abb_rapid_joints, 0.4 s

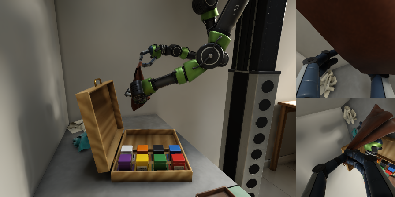R joints -12 -28 133 -12 -13 -152, 488 -120 402, 75 30 -59, -64 11 -76, 0, tips 0 -5 142, 12 5 145, -12 6 145. L joints -18 17 53 62 -74 -42, 553 -135 198, 41 -90 -14, -74 -23 -64, 38, tips 0 28 145, 12 -27 147, -12 -27 147. Torso joints 832. Base. Camera 530 827 399, -8 -97 -22, -100 9 0
T_ROB_R: MoveAbsJ [-12.1,-28.0,133.3,-12.5,-13.4,-151.9], vmax, fine, tool0;
T_ROB_R: g_MoveTo 0.0;
T_ROB_R: Set_thumb [0.0,-5.0,142.3];
T_ROB_R: Set_index [11.5,5.1,144.8];
T_ROB_R: Set_middle [-11.5,6.3,145.1];
T_ROB_L: MoveAbsJ [-17.5,16.9,53.1,62.2,-74.3,-42.0], vmax, fine, tool0;
T_ROB_L: g_MoveTo 38.0;
T_ROB_L: Set_thumb [0.0,28.2,145.5];
T_ROB_L: Set_index [11.5,-27.2,146.7];
T_ROB_L: Set_middle [-11.5,-26.6,146.8];
Set_torso [832.4];
Set_base [0.0,0.0,0.0];

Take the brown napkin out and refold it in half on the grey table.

T_ROB_R: Set_thumb [0.0,3.9,138.0];
T_ROB_R: Set_index [11.5,-2.6,141.4];
T_ROB_R: Set_middle [-11.5,-1.7,141.8];
T_ROB_L: g_MoveTo 33.5;
T_ROB_L: Set_thumb [0.0,24.7,145.0];
T_ROB_L: Set_index [11.5,-24.2,146.2];
T_ROB_L: Set_middle [-11.5,-23.1,146.3];
